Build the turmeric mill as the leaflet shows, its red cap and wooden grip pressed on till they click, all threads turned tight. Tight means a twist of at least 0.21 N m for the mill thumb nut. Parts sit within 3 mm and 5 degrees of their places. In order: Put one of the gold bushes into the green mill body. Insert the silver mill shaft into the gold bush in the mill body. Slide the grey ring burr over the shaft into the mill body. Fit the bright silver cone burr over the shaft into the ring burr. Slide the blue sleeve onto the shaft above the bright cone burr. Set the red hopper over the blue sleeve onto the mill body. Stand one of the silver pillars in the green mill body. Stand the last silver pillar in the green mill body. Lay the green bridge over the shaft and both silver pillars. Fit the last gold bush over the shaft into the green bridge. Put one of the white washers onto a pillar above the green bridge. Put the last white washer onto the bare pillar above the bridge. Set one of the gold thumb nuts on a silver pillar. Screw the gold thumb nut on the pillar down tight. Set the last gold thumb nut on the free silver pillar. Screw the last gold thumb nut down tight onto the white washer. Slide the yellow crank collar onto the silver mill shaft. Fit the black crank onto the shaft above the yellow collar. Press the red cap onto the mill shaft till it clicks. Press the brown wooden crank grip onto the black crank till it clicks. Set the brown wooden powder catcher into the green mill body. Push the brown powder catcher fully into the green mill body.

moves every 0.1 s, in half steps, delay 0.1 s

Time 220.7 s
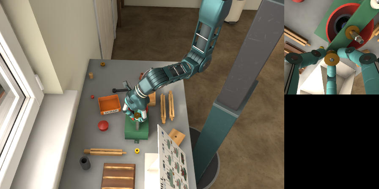C550 R498707394500600500600500509026t500479653i519511653m481511652e563664439

Rt500514494i481489491m514492492
Rt500523489i471483482m525486484
R500500500500506500500t500525487i469482479m528484481
R501500498500546500500t500526485i467481476m531482478
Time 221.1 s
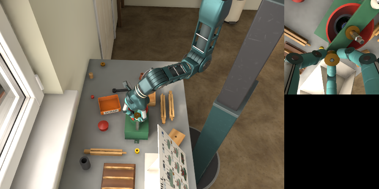C550 R498707394500600501600500509022t500482652i517510652m483510652e562664439

R501500498500590500500t500526484i467481475m532482476
R501500498500614500500t500527483i466480474m533481475
R501498498499610502500t500529482i464479471m535480472
R502498496499572502500
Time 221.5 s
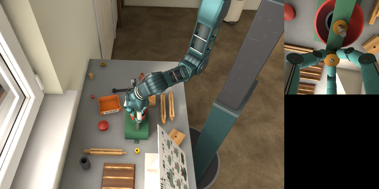C550 R498707394500600500587500450021t500482652i516510652m483510652e556664432

R500498496500530500500
hold
hold
R500498496500502500500t500522488i471483480m528484481
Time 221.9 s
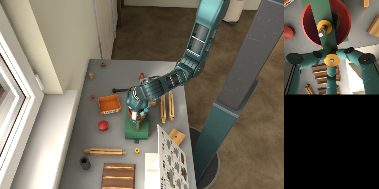C550 R498707394500600500574500433021t500482652i516509652m483510652e554663430

R500498496500504500500t500508496i489494495m511494495
Rt500499500i501500500m499500500
R499498497500494500500t500499500
R499500497500452500500t500499500i501500500m499501500
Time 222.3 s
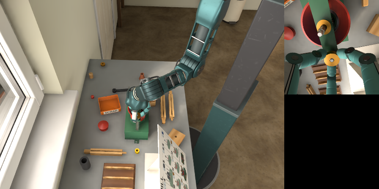C550 R498707394500600500573500432025t500480652i518511653m481511652e554663430

R501500498498408499500t500499499i501501499m498501499
R501500498498384499500t500495499i504503499m495503500
R499500502499390502500t500494499i505503499m496502500
R499500502498428504500t500495500i504502500m497502501
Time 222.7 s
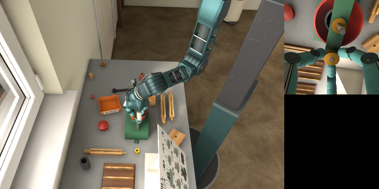C550 R498707394501600500599499488032t500476652i521512652m478513652e561664438

Rt500498501
R500500500500496500500
hold
hold
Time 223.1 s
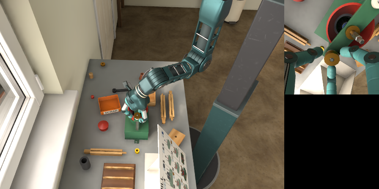C550 R498707394500600500600500510038t500472652i524514652m477514652e563664439

Rt500503500i498499500m502499500
Rt500505500i497498500m504498500
Rt500505500
Rt500505500i497498500m504498500
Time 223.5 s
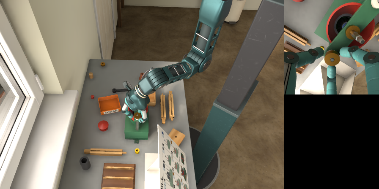C550 R498707394500600500600500509032t500476652i522513652m479512652e563664439

Rt500505500i497498500m504498500
Rt500505500i497498500m504498500
Rt500499500i496498500m504497500
Rt500511495i487492494m514492493
Rt500523487i473485482m527484481
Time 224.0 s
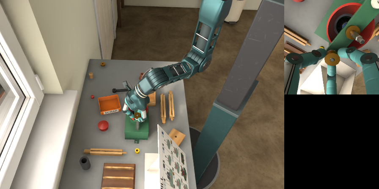C550 R498707394500600500600500509025t500480653i518511653m483510653e563664439

Rt500532480i465480471m536479470
R500500500500508500500i466480473
R503498499500546500500t500529482
R503498499500588500500
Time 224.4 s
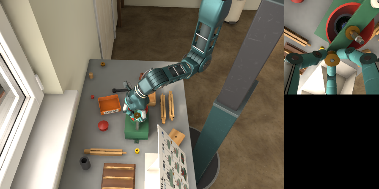C550 R498707394500600500600500497021t500482651i517510651m483510652e562664438

R501498498500612500500
R501498498502612501500
R501498498502576501500
hold
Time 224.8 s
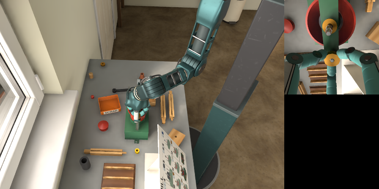C550 R498707394499600500576501435021t500482651i517510651m483510652e555663430

hold
hold
R499496497500504500500t500515492i481489489m520488488
R499496497500506500500t500499500i499500500m501500500
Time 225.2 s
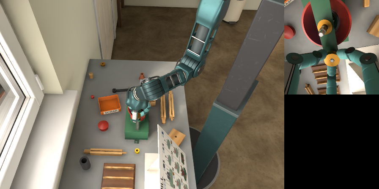C550 R498707394500600500574500433022t500482651i517510651m483510652e554663430

Ri501500500m499500500
R499498497500494500500t500499500i501500500
R501500498500454500500t500499499i501500499m499501499
R501500498500408500500t500498499i501501499m498501499
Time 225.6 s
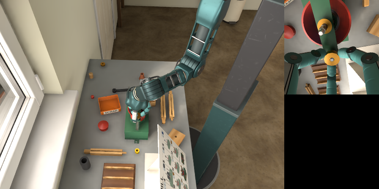C550 R498707394500600500576500435027t500479652i520511652m481511653e554663430

R502500501500384500500t500495500i504502500m495503500
R501500503500388500500t500495501
R499500502499428502500
hold
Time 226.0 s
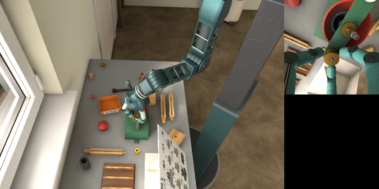C550 R498707394500600500600500508037t500473652i523513652m477513652e562664439

hold
hold
R500500500500500500500t500503500i499499501m502499500
Rt500505500i497498501m504498500
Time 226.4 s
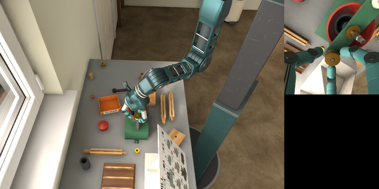C550 R498707394499600500600501510037t500473653i524514652m477513652e563664439

Rt500505500i496498500
Rt500505500i495497500m504498500
Rt500505500i495497500m504498500
Rt500505500i495497500m504498500
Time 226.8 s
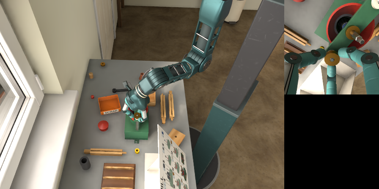C550 R498707394499600500600501510026t500480653i519511653m481511653e563664439

Rt500501499i498499499m501499499
Rt500512494i484491491m515491492
Rt500523487i471483480m528484481
Rt500531481i463479470m536479471
R501498498500508500500t500525486i469482478m530483478
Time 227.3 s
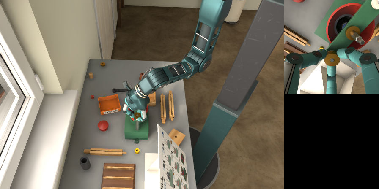C550 R498707394499600500600501510022t500482652i517510652m483510652e563664439

R503498499500546500500t500523487i471483479m530483479
R503498499500590500500t500526484i468481475m533481475
R501498498500614500500t500529482i465480472m536479472
R501498498500614500500
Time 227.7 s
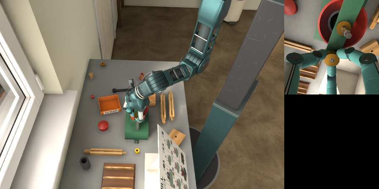C550 R498707394500600500592500461022t500482652i517510652m483510652e558664434

R499498497502576501500
Rm533481473
hold
hold
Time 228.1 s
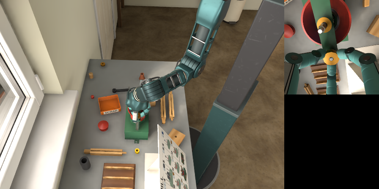C550 R498707394500600501575501434021t500480652i517510651m485509651e554663430

R498496504t500517492i481489489m518489489
Rt500499500i499500500m501500500
R498496504i501500500m499500500
Rt500499500i501500500m499500500
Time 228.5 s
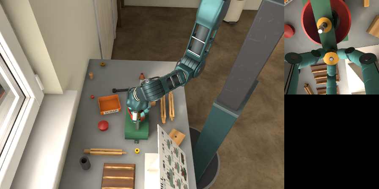C550 R498707394500600501575501434026t500478653i518511652m483510652e554663430

Rt500498499i501500499m500500499
Rt500497500i501501499m499500499
R500498500500502500500t500495500i505503499m495503499
Rt500496500i505503500m494504500
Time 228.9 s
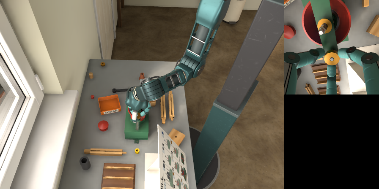C550 R498707394500600501574501433031t500475652i521512652m480512652e554663430

R500500500t500497500i504502501
R500496500t500497500i503502501
R498476504499500502500t500497500m498501500
R495452511497500505500i502501500
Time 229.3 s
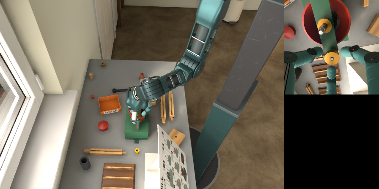C550 R498705394499600501574501432042t500471652i525514652m475515652e554663429

R487434534495502515500
R479432559491508524500
R469446582493524525500
R461466594493540519500
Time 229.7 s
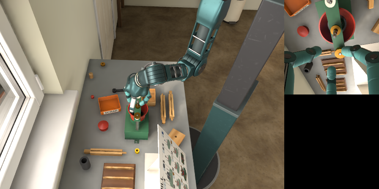C550 R493692404485599496568507427044t500470652i526515652m474515652e558664434

R456486601494554517500
R454500600492560516500
R456506596490564517500
R460506592489564519500
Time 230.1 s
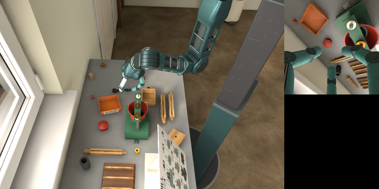C550 R484691425473596498533508406044t500470652i526515652m474515652e558664437

R464506587487564523500
R468506580485562524500
R468506573480560524500
R471506568479560526500
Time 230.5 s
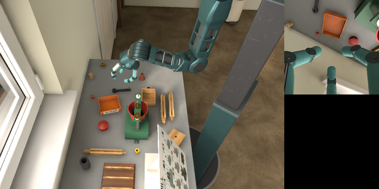C550 R476692442458591502488497401044t500470652i526515652m474515652e557664438

R474504561477558527500
R476504557474556528500
R478504552471554529500
R481504546470554528500
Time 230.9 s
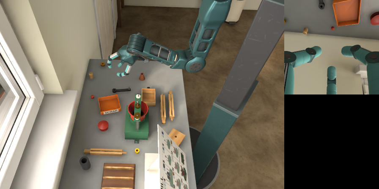C550 R470692454443582506453474415044t500470652i526515652m474515652e557664439

R483504541468554527500
R484502539466554526500
R485502537465552523500
R485502533463552523500
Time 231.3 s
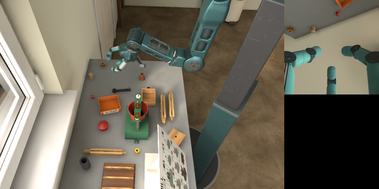C550 R467693462432572512434446447044t500470652i526515652m474515652e556664440

R486502531463552523500
R487502529462552520500
R487502527460552519500
R487502527459552516500
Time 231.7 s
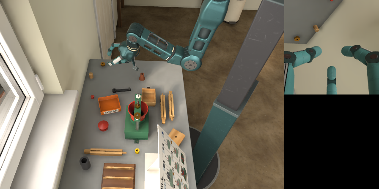C550 R464693469427566519432427491044t500470652i526515652m474515652e554664441

R488502525460552515500
R488502525458552514500
R488500525457552511500
R488502525456550509500
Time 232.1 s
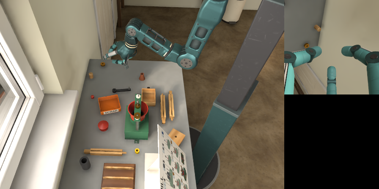C550 R462693473429565526442425531044t500470652i526515652m474515652e552663443

R487500527457550507500
R487502527456550504500
R485500528455552501500
R487500529454552499500
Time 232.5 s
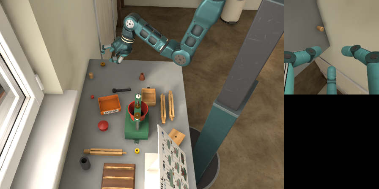C550 R459694479437571529464439570044t500470652i526515652m474515652e547662446

R486500531454550494500
R485500533456550491500
R481500535457550484500
R481500537456548480500
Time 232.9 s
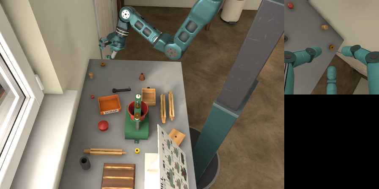C550 R456694486453585524496470595044t500470652i526515652m474515652e536658456

R479500541459548474500
R478500543464546468500
R476500546468546465500
R476502546470548464500
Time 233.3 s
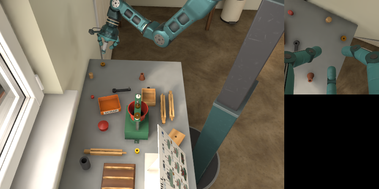C550 R452695494479597511525494597044t500470652i526515652m474515652e522648468

R477504545477554469500
R480502544482560476500
R482502540489564486500
R484502539494566493500
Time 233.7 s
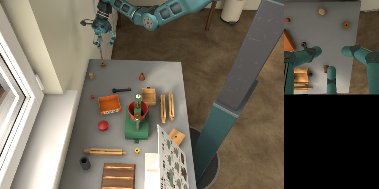C550 R448695503499600501562500579044t500470652i526515652m474515652e512637477

R486504535499566497500
R487502534500568500500
R486502531502568501500
R486502531502568501500
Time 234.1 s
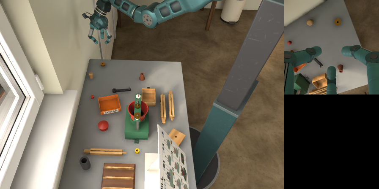C550 R445696511501600500591499541044t500470652i526515652m474515652e513637477

R484504530502568501500
R484502530502568501500
R487502527502562501500
R488500525501554503500
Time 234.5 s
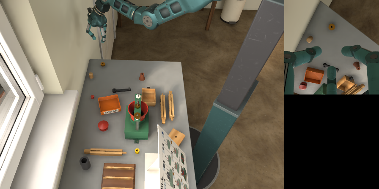C550 R442696517501600500600499495044t500470652i526515652m474515652e513637476

R492502518500542500500
R494502513500530500500
R497500507500516500500
R499500502
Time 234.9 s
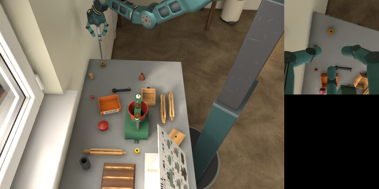C550 R441697520500600500596500473044t500470652i526515652m474515652e511636476

hold
hold
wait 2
R500506500
R500518500e501518498
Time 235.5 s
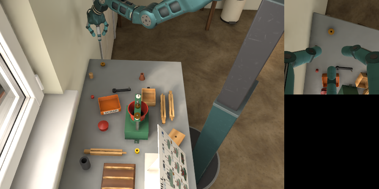C550 R441697520500600500596500472044t500470652i526515652m474515652e511636476

R500530500e501534498
R500540500e501546498
R499548502e500546500
R500560500e500548500
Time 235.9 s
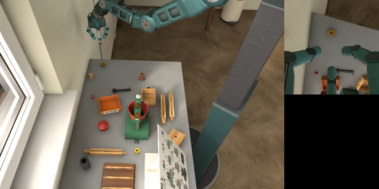C550 R441705520500600500596500472044t500470652i526515652m474515652e511644476

R500558500e500548500
R500548500e501548498
R500546500e501548498
R500546500e501548498
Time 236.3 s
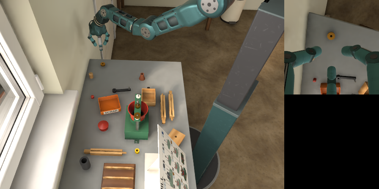C550 R441716520500600500596500472044t500470652i526515652m474515652e511654476

R500550500e501548498
R500546500e501548498
R500548500e501546498
R500544500e501546498
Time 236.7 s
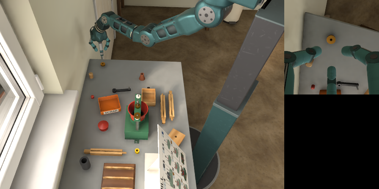C550 R441726520500600500596500472044t500470652i526515652m474515652e511664476

R500546500e501546498
R500544500e501546498
R500546500e501546498
R500540500e501546498
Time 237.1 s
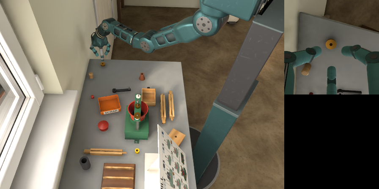C550 R441736520500600500596500472044t500470652i526515652m474515652e511673476

R500532500e501546498
R500520500e501534498
hold
hold
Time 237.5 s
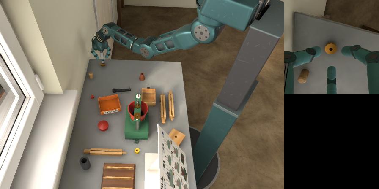C550 R441740520500600500596500472044t500470652i526515652m474515652e511680476

hold
hold
R500504500
R500520500
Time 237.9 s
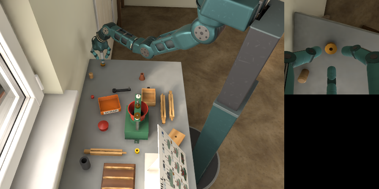C550 R441740520500600500596500472044t500470652i526515652m474515652e511680476

R498534499502500501500
R498540499
R498536499
R499530502
